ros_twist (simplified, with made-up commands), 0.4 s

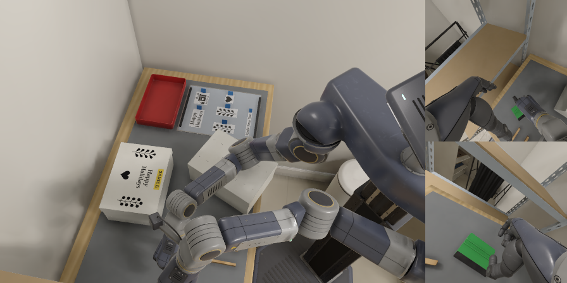R 522 -235 74, 1 3 -100, 83 55 3, 28, tips 16 17 107, 16 77 108, 6 43 74, -10 40 66, -21 39 60. L 540 -164 328, -22 -31 -92, -89 -33 32, 96, tips 15 12 123, 21 -101 126, 4 -106 125, -13 -107 122, -28 -104 102. Base. Camera 588 55 1209, -31 -45 -84, -83 57 1

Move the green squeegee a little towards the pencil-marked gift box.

right_twist: {linear: {x: -0.005, y: 0.036, z: -0.094}, angular: {x: -0.14, y: 0.16, z: -0.13}}
right_gripper: {position: 0.029}
right_thumb: {thumb_x: 0.000, thumb_y: 0.000, thumb_z: 0.000}
right_index: {index_x: 0.000, index_y: 0.000, index_z: 0.000}
right_middle: {middle_x: 0.000, middle_y: 0.000, middle_z: 0.000}
right_ring: {ring_x: 0.000, ring_y: 0.000, ring_z: 0.000}
right_little: {little_x: 0.000, little_y: 0.000, little_z: 0.000}
left_twist: {linear: {x: 0.000, y: 0.000, z: 0.000}, angular: {x: 0.00, y: 0.00, z: 0.00}}
left_gripper: {position: 0.096}
left_thumb: {thumb_x: 0.000, thumb_y: 0.000, thumb_z: 0.000}
left_index: {index_x: 0.000, index_y: 0.000, index_z: 0.000}
left_middle: {middle_x: 0.000, middle_y: 0.000, middle_z: 0.000}
left_ring: {ring_x: 0.000, ring_y: 0.000, ring_z: 0.000}
left_little: {little_x: 0.000, little_y: 0.000, little_z: 0.000}
cmd_vel: {linear: {x: 0.000, y: 0.000}, angular: {z: 0.000}}
